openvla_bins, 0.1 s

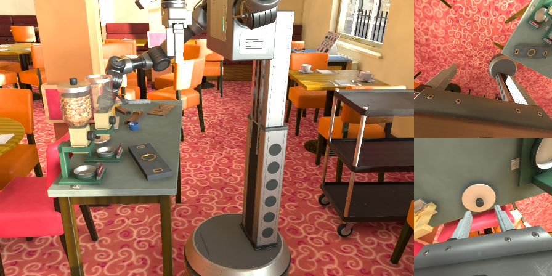R -497 -82 1702, -33 90 30, -2 31 -95, 50. L -88 -224 965, -1 93 37, -27 -36 89, 110. Base. Camera 668, 1 -93 -37

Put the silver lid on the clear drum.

124 132 132 132 124 129 117 128 128 128 128 128 128 255 128 128 128
